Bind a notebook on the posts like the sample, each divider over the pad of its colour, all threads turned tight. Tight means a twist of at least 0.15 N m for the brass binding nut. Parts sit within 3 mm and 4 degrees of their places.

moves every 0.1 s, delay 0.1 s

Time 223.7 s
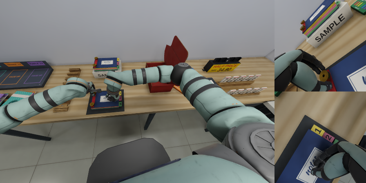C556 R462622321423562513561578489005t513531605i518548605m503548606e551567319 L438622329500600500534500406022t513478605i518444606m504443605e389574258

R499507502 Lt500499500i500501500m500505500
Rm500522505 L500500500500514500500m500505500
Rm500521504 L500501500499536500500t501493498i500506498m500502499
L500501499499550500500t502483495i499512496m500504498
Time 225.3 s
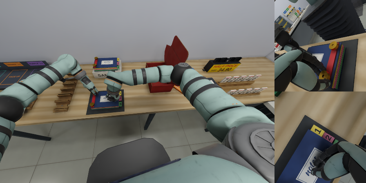C556 R462622320423563513562578489004t513531605i518548605m503547605e552567319 L438622329501600500416501554018t513477605i519447605m504447605e403567275

L501499500499466501500t499500499i500498500m500497500
L500499499500451501500t499500499i500498500m500497500
L499500499500447501500t500500499i500497500m500497500e465500464
R499507501 L499500500500446500500t501503499i500495500m500496500
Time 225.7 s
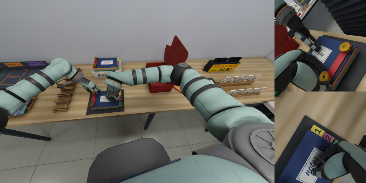C556 R462622321423563513562578489004t513531605i518548605m503547605e552567319 L438622329499600499400499492023t511479604i519444605m504443605e390568263

L500500500500445500500t502503500i499496500
R499507502 L500500500501446500500t501502500
Rm500522505 L500500500501448500500
R499508502 L501499500500449500500
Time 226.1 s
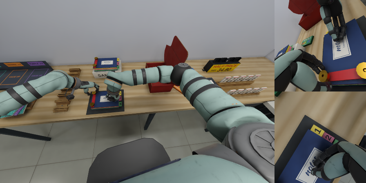C556 R462622321423562513562578489004t513531605i518548605m504547605e552567320 L437622329499600499438498422029t513482604i518440605m504440605e382563254

L501499500500447500500
L500499502501445500500
Rm500523506 L500499502501445500500
L500499502501456501500t500495500i500505500m500504500
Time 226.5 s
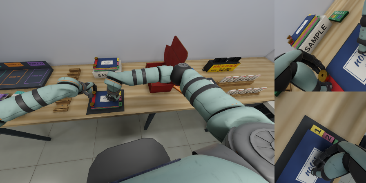C556 R462623321423563513562578489004t513531605i518548605m504546605e552568320 L438622329501600499515499401029t513482604i518440605m504440605e385569257

L500499502501478501500
Rm500524505 L499499501500494501500i500505500
R498508501 Lt500496500m500504500
L499500500500510501500i499500500m500499500
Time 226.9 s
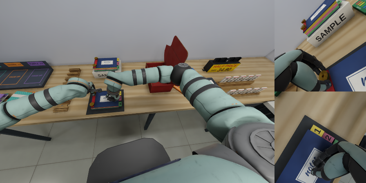C556 R462623321423562513562578489004t513531605i518548605m504546605e551568319 L438622329500600500534500406021t513477604i518444606m504443605e388570259

Rm500525505 L500500499499532500500i499504499m500501500
L500500499499548500500t501488497i499510497m500503499
L499500499500554499500t502479492i499517494m500508497
Rm500526505 L499500499500554499500t502477491i500518494m500509497
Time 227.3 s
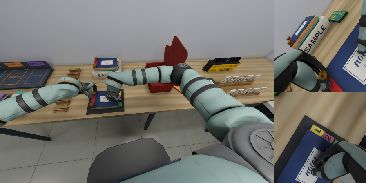C556 R462623321423563513562578489004t513531605i518548605m504546605e552568319 L438622329499600499472499404017t513474604i517445605m503443605e382565254

L499499501500552499500t502478491i500518493m500510496
L499499502500550499500
Rm500527505 L500499502500551499500i498516494m501509497
L500498501500554499500t501477490
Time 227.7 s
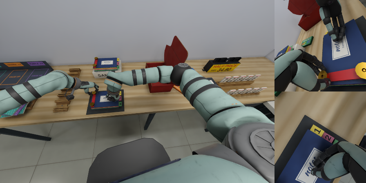C556 R462623321423563513562578489004t513531605i518548605m504546605e551568320 L437622329499600500412499452016t514475604i519447605m503446604e384564257

Rm499528505 L501498501499555499500
L501498501499555499500
L502498501500555499500
L502498501500548500500
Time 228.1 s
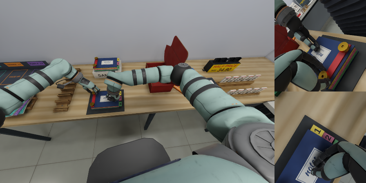C556 R462623321423563513562578489004t513531605i518548605m504546605e552567319 L437622329500600500409500541016t515476604i518447605m503446605e398567271

Rm499528505 L502498501499527500500
Rm499529505 L502498500
L502498500500501501500
Lt498475490m500506497
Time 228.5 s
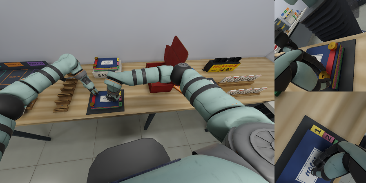C556 R462623321423563513562578489004t513531605i518548605m503546605e552567319 L437622329500600500416500554016t515476604i518447605m503446605e403566275

L502498500
Rm499529505 Lt498483495i499510497m500504499
R499508501 L502498501t500496499i500502499m501501500
Rm499530505 L501499501500494500500t501501500i500499500m501499500
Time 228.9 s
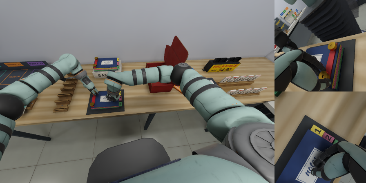C556 R462623321423563513562578489004t513531605i518548605m503547605e552567319 L437622329500600500416500554017t514476604i518447605m503446605e403566276

L501499501500476500500t501501500i500499500m500499500
L501499500499461500500t500501500i500498500m500498500
L500499500499455500500t500501500i500498500m500497500e469500471
L499500500500453500500t500502499i500496500m500496500
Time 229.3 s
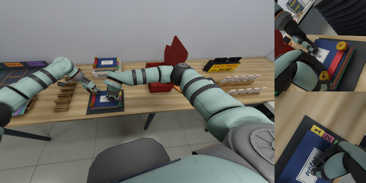C556 R462623321423562513562578489004t513531605i518548605m503546605e552567319 L438622329499600499400499507022t515479604i518444605m503444605e393567266

L500500500500453500500t500503499i500497500
Rm499531506 L500499500500454500500
L500500500501454500500t499501500i500499500m500499500
L500500500501453500500t498500501i500499500m500499500
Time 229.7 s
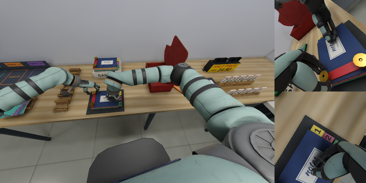C556 R462622321423562513561578489005t513531605i518548605m503547606e552567319 L437622329498600499426498432028t515482604i518441605m503441605e383562256

L500499500500454499500
Rm500530504 L501499500500454499500
L501500501500453500500i499499500
R499508501 L500499503501453500500
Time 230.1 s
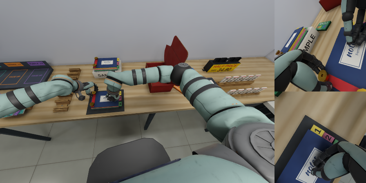C556 R462622321423562513561578489005t513531605i518548605m504548606e552567320 L438622329500600499479499402028t513482605i518441605m503440605e382563255

L499499502501453501500
Rm499529504 L499499501500458501500t500496500i500503500m500503500
L499499502500477501500t500495500i500504500m500504500
L500499501500493501500t500495500i500504500m500504500
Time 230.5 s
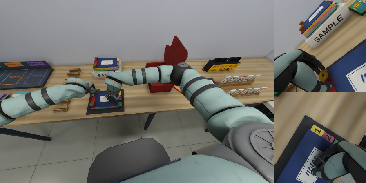C556 R461622321423562513561578489005t513531605i518548605m503547606e551567319 L437622329501600500533500406024t513479605i517442605m503442605e387568260

L499500500t500495500i500504500m500504500
L499500500500507501500t500495500i500502500m500504500
L500500500499527500500t500494498i500504499m500501499
L500500500499545500500t501484495i500510497m500504498
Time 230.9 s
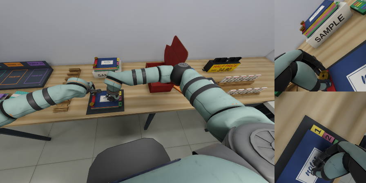C556 R461622321423562513561578489004t513531605i518548605m503547606e551567319 L437622329500600499517499401020t513476605i518444605m503445605e385567258

L500500499500553500500t502476490i499516494m500507497
L499500499500553499500t502476490i499516494m501508497
L499500501500550499500i499517494m501510497
L498499502500548499500t500478491
